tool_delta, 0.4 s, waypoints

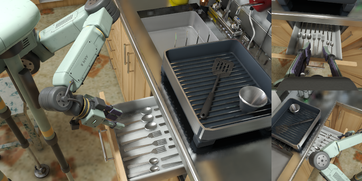R -51 710 488, 62 74 24, 37 -1 -93, 37. Camera 931, 1 75 66, 100 -2 0

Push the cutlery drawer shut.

R355477524492507510500
